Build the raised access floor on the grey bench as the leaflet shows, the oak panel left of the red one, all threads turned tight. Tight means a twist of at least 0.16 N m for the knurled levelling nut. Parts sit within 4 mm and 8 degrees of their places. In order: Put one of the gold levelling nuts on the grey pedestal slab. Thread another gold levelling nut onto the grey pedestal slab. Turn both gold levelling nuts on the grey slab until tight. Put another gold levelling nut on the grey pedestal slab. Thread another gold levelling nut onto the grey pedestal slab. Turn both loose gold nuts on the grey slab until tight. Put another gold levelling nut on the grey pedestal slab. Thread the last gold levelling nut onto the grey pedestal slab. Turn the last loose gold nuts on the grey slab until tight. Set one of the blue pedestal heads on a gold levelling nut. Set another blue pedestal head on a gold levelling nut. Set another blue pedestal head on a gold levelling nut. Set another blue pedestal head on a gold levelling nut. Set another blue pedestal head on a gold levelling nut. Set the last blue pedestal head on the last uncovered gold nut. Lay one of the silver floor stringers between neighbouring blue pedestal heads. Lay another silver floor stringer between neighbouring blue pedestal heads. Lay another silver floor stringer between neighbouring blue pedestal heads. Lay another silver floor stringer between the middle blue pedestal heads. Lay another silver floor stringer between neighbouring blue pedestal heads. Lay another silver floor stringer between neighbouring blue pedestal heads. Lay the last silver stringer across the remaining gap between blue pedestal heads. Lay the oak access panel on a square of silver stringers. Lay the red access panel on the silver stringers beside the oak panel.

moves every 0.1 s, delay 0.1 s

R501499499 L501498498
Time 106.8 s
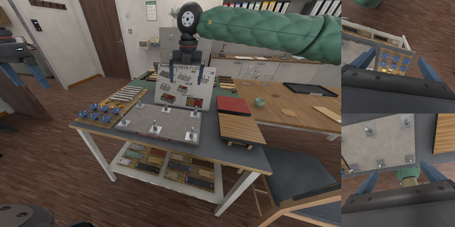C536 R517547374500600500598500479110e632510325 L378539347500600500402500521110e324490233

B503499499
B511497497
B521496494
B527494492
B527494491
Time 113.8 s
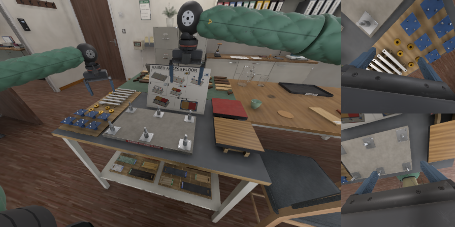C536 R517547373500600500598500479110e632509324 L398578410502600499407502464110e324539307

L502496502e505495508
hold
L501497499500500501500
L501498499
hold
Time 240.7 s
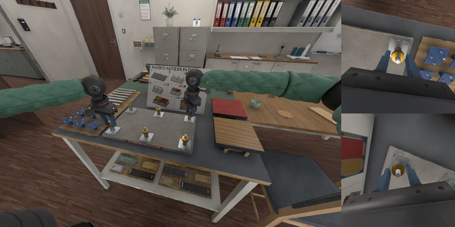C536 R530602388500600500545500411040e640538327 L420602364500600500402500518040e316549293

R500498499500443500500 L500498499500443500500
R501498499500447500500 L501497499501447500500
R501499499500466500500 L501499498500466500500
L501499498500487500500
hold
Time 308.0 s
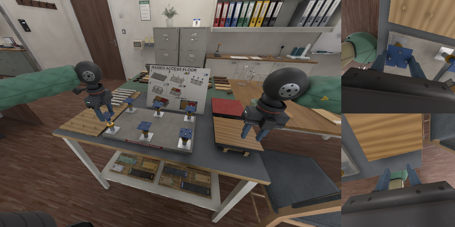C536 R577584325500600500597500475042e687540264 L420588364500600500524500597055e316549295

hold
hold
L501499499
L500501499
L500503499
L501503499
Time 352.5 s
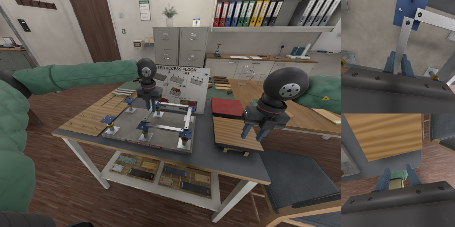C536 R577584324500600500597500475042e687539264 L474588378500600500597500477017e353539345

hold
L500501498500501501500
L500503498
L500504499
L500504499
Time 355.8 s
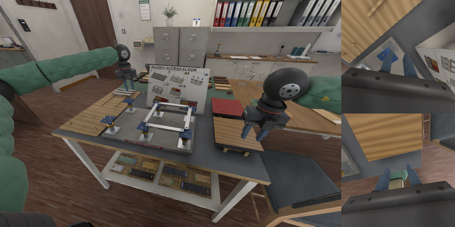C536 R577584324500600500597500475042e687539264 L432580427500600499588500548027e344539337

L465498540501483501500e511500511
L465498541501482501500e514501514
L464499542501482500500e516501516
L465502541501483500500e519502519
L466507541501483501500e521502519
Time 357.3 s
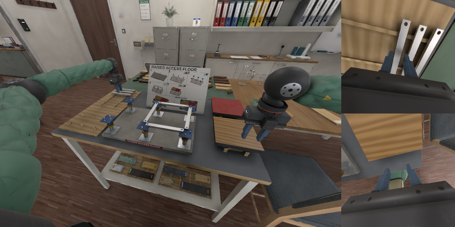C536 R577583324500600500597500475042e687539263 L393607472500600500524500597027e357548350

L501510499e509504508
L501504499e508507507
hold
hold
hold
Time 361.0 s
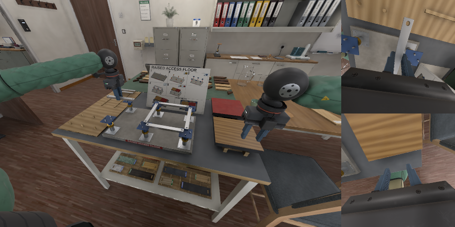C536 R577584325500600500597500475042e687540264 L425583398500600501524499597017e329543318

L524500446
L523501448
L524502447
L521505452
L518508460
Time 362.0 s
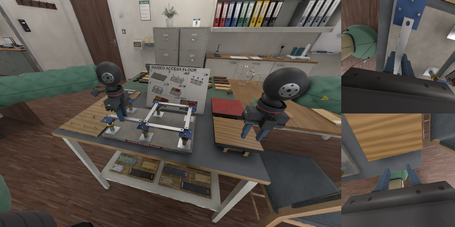C536 R577584325500600500597500475042e687540264 L443588359500600500524500597017e326543314

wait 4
L500499499
hold
hold
hold
L501499499
L501500499500501500500
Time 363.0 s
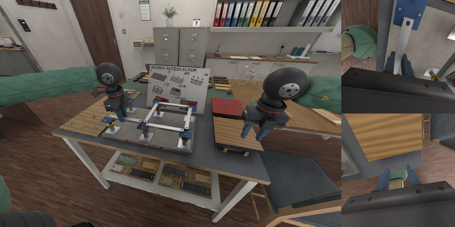C536 R577584325500600500597500475042e687540264 L443588359500600500524500597017e326544314

L500501499
L500502499
L501503499
L501504499
L500504499
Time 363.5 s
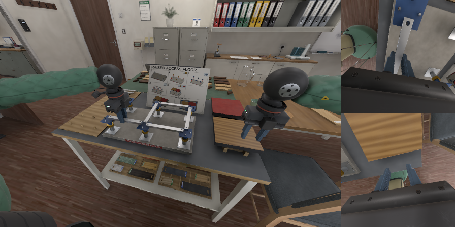C536 R577584325500600500597500475042e687540264 L443590359500600500524500597017e326544314

L500503499
L501502499
hold
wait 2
L500498499
hold
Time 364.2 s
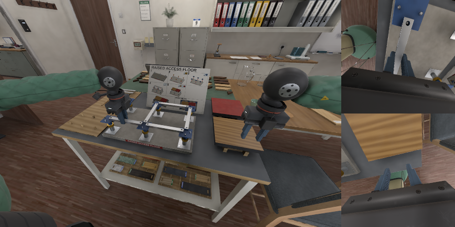C536 R577584325500600500597500475042e687540264 L443591359500600500524500597017e326545314

hold
hold
L501499499500500500510
hold
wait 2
L500496499
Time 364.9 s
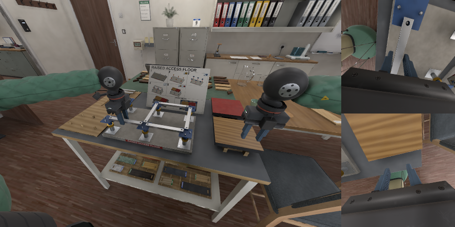C536 R577584325500600500597500475042e687540264 L443591359500600500524500597027e326545314

L500485499
L499475502
L493472517
L487477533
L483485544500500501500
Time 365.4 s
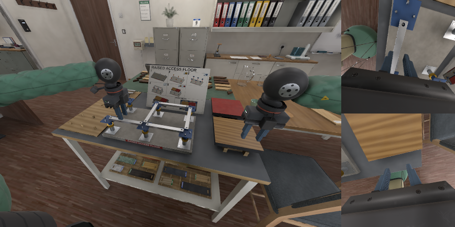C536 R577584325500600500597500475042e687540264 L442583362500600500524500597027e326543314

L482492549e507496511
L481496549
L481497549
L481498549
L481499549
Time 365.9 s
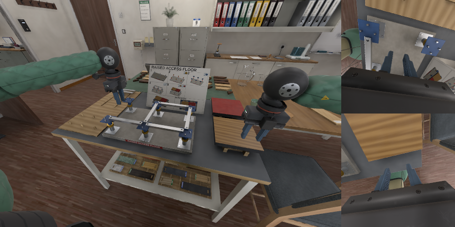C536 R577584325500600500597500475042e687539264 L432579388500600499524501597027e329542318

L481499549e512497517
L481499550e513496518
L481498550e515497520
L481498550e517498522
L481499550e519499524
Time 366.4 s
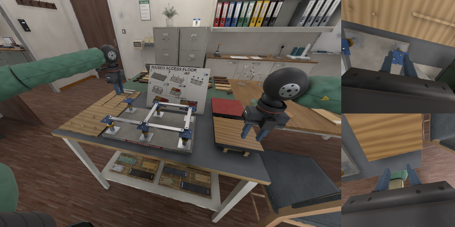C536 R577584325500600500597500475042e687539264 L421579414500600499524501597027e334541325

L482499550e520498524
L482499549e522498525
L481498549e524498526
L481498550e527498528
L481499551e530499530
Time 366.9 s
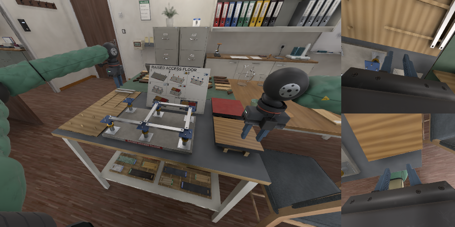C536 R577584324500600500597500475042e687539263 L410579444500600499524501597027e345539338

L482501551e534499532
L482505549e535499530
L482512548
L483519544
L486530538
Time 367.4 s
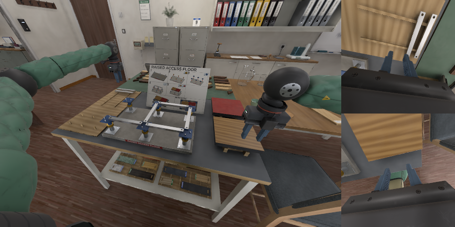C536 R577583324500600500597500475042e687539263 L401582468500600499524501597027e358538349

L490536529
L494536516
L497531507e515515511
L499526501e510511506
L501523499
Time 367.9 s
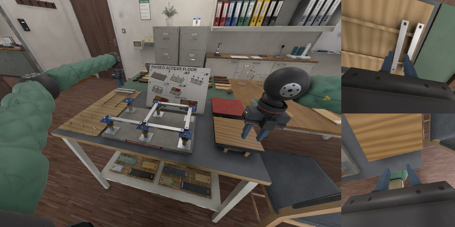C536 R577583324500600500597500475042e687539263 L395602481500600499524501597027e368547357

L501521499
L502519499
L501514499
L501507499
L501501498
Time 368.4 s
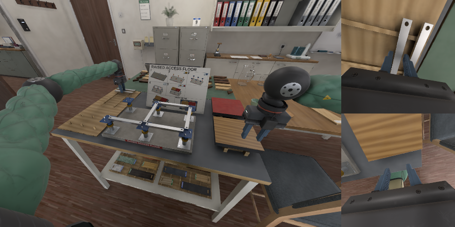C536 R577583324500600500597500475042e687539263 L395611481499600500524501597027e368550357

L501499498
hold
hold
L501498499500500500480
hold
hold
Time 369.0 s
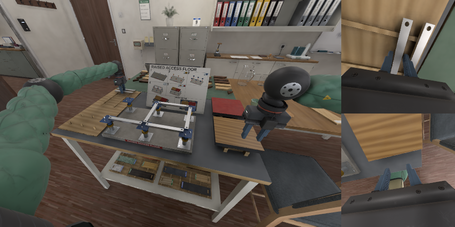C536 R577583324500600500597500475042e687539263 L395612481500600500524500597027e368551357

hold
L500496498
L500488498
L501477498
L503462496
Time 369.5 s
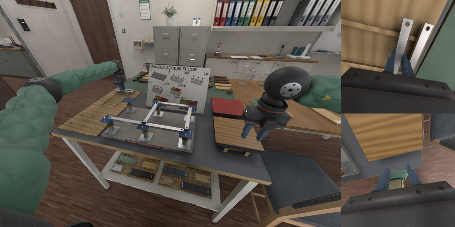C536 R577583324500600500597500475042e687539263 L395610481500600500524501597017e368550357

L507452491e505481502
L513452483
L519455475
L525466468
L529475463
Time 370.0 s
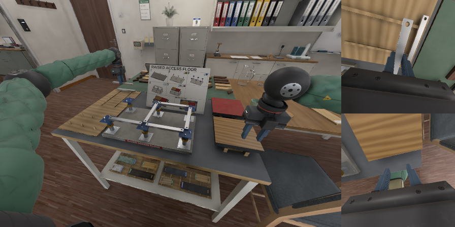C536 R577583324500600500597500475042e687539263 L403586472499600500524500597017e361540352

L531484459e488496491
L532491458e488498490
L534495456e489501491
L535497456e491501492
L535498456
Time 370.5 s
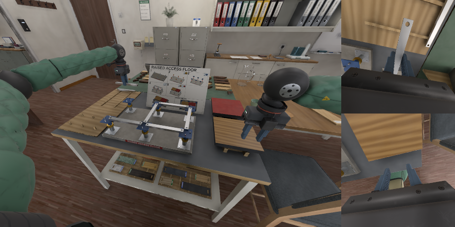C536 R577584324500600500597500475042e687539263 L418583452499600501524500597017e353539345

L535499456
L535499456
L534500457
L534500457e500500500
L534500457e501499501
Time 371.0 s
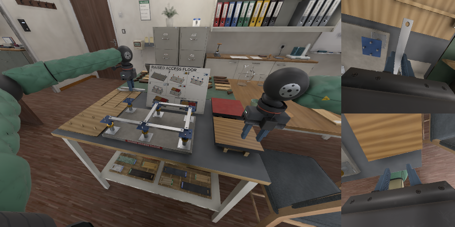C536 R577584324500600500597500475042e687539263 L436583430499600500524500597017e348540341

L534501457e502500502
L532504459e505502505
L528507464500500499500e505502505
L522508471
L514508482
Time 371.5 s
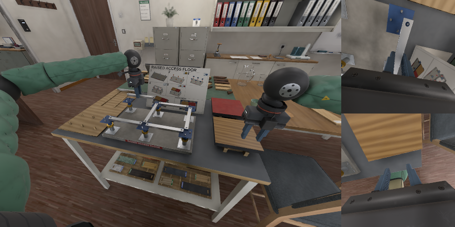C536 R577584324500600500597500475042e687539264 L452585410500600501524499597017e347539340

L506506492
hold
hold
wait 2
L500499499
L500500500
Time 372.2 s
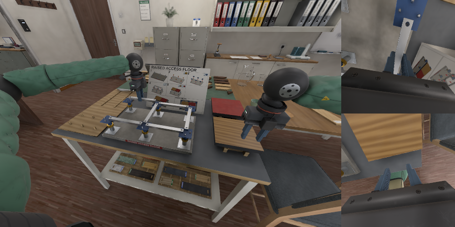C536 R577584324500600500597500475042e687539264 L454588406500600500524500597017e347540340

L500502500
L500504499
L500504499
L500504499
L500503499
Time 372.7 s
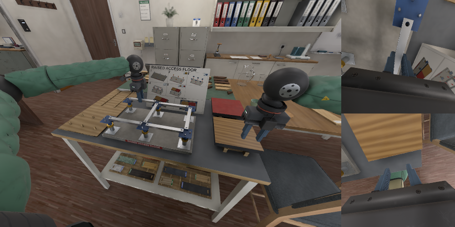C536 R577584324500600500597500475042e687539264 L454590407500600500524500597017e347541340

L500503499
hold
hold
hold
L500500499499500500510
hold
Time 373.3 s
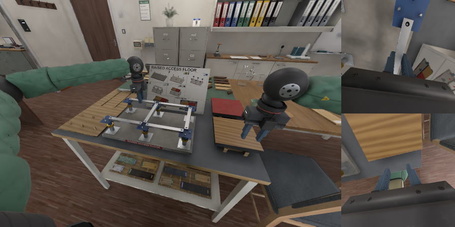C536 R577584324500600500597500475042e687539264 L454591407500600500524500597017e347542340

hold
hold
L500493498
L500481498
L496472505
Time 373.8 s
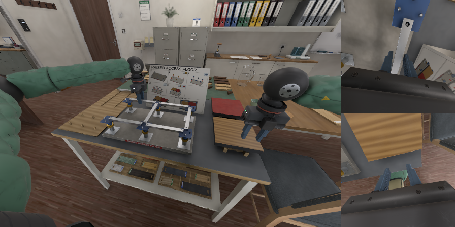C536 R577584324500600500597500475042e687539264 L454591407500600499524501597027e347542340

L486472522
L476479536e506494505
L471489543e507496506
L469494545e509498508
L469496546
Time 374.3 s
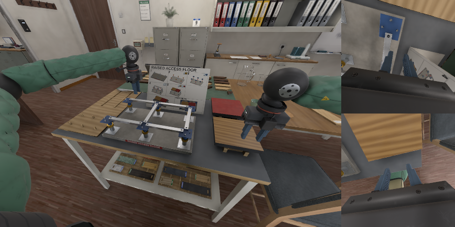C536 R577584325500600500597500475042e687539264 L445580420500600499524501597027e348538341

L469496546
L469498545
L468498546
L469499547e519499516
L470499546e522498518
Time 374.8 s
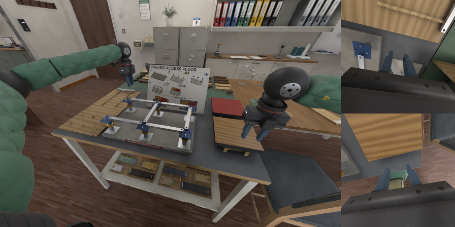C536 R577583324500600500597500475042e687539263 L427579447500600499524501597027e354538346

L470498546e526499521
L469500547e530501523
L470502546e533503524
L469506546e538504527
L471511543
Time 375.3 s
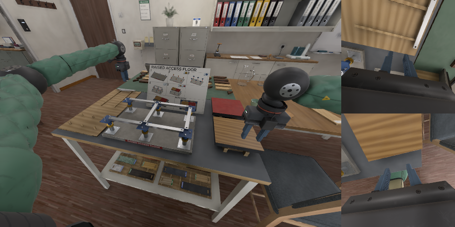C536 R577584324500600500597500475042e687539263 L410581472501600498524501597027e367538356

L472520541
L478532533
L483539525
L491537514
L497531505
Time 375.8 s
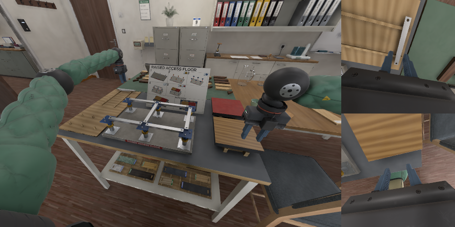C536 R577584324500600500597500475042e687539263 L398594490501600498524501597027e380544364

L499526500e514514507
L500524499
L501521498
L501518498
L500512499
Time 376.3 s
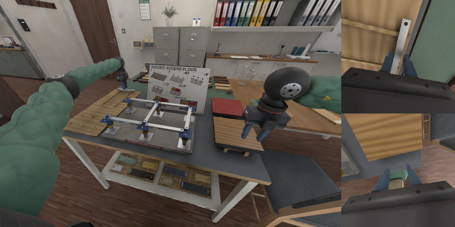C536 R577583324500600500597500475042e687539263 L397609491500600499524501597027e382550365

L501507499
L501501498
hold
hold
hold
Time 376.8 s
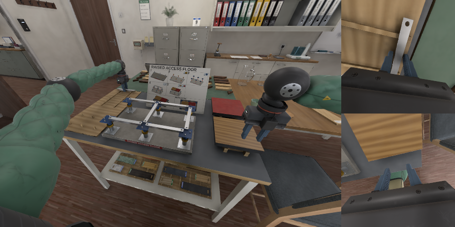C536 R577583324500600500597500475042e687539263 L397613491500600499524501597027e382552365

L501498499500500500480
hold
hold
hold
L500494498
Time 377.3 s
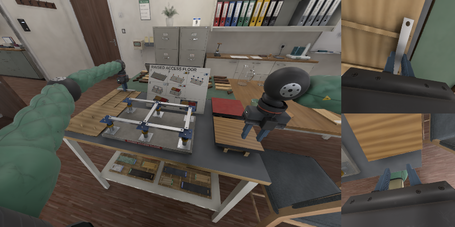C536 R577583324500600500597500475042e687539263 L397613492500600499524501597017e382552365

L500486498
L501474497500503500500
L502461493500510500500e507485502
L503452487500517500500e499482498
L506450478500519500500e489481493
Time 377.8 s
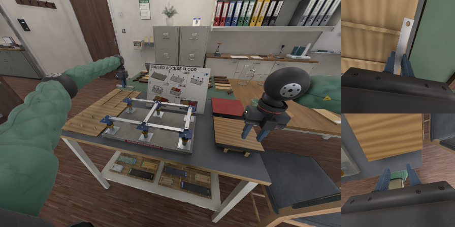C536 R577584324500600500597500475042e687539263 L398601490500600499534501594017e380548364

L509458469500519499500e480487489
L511467460500520499500e471490482
L513476454499519499500e469495478
L514485450499519500500e470499478
L515491449499519500500e472501478
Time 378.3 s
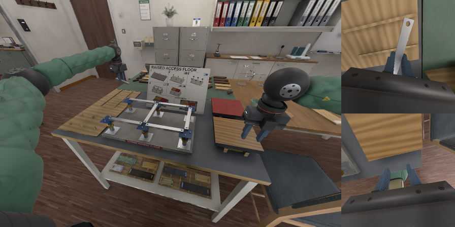C536 R577584324500600500597500475042e687539263 L403584471500600500564500576017e363540353

L516496448499519499500
L516497448499519499500
L516499446499520499500
L516499446499520500500
L515498447499519500500e482502481
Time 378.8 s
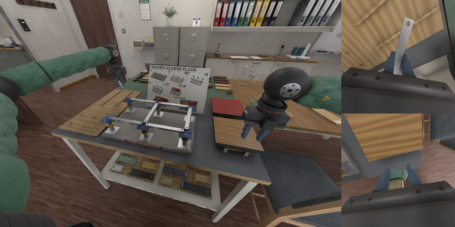C536 R577583324500600500597500475042e687539263 L411582444500600500587500549017e345541338

L516498446499519500500e483501481
L516498447499519499500e485504483
L516500448499519499500e486504483
L516500448499519499500
L516501447499519500500
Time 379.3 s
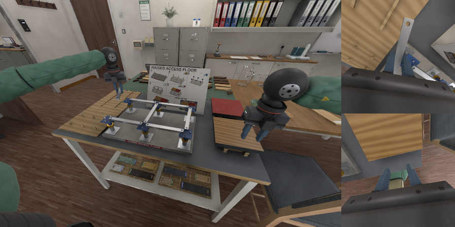C536 R577584324500600500597500475042e687539264 L419583417500600500599500516017e334542326

L516502447499520500500
L514505451499519500500
L512508458499519500500
L510509468500516499500
L506508482500509499500
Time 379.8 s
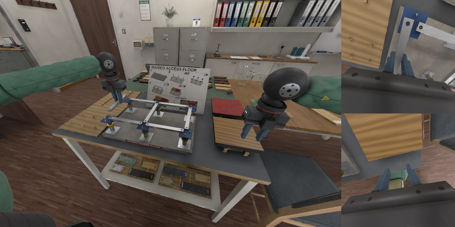C536 R577584325500600500597500475042e687540264 L425586393499600500598500481017e327545317

L503505493
L501502498
hold
hold
L501498498
hold
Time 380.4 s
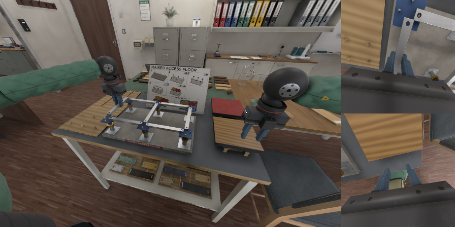C536 R577584325500600500597500475042e687539264 L426588390500600500597500476017e326547315

L501499498500500501500
L500501498
L500503499e503497504
L501504499
L501503499
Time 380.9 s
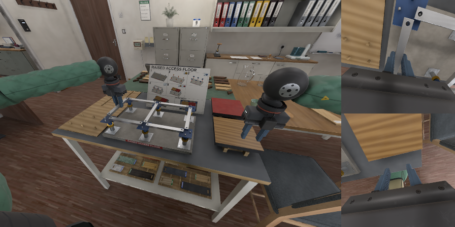C536 R577584325500600500597500475042e687539264 L426589390499600500597500476017e326546315

L501504499
hold
L501501499
hold
L500499498
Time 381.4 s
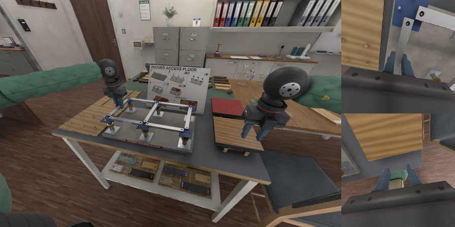C536 R577583325500600500597500475042e687539264 L426591390500600500597500476017e326546315

hold
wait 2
R500499499500500500540 L501499499500500500540
R500499499500500500540 L501499499500500500540
R501499499500500500540 L501499499500500500540
R501499499500500500535 L500499499500500500540
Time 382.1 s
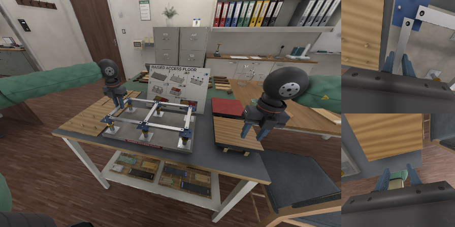C536 R577583325500600500597500475055e687539264 L426591390500600500597500476032e326546315

L500498499500500500536
hold
hold
hold
L501496498
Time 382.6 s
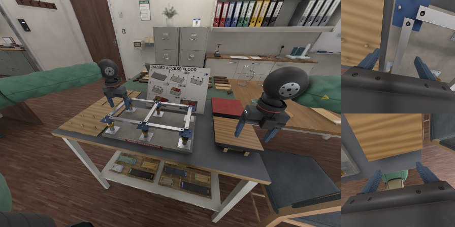C536 R577583325500600500597500475090e687539264 L426592390500600500597500476090e326546314

R501497498 L501485498
R500495498 L504474499
R500494499 L521472498
R499495499 L540477497
R498496500 L552485497e529487540
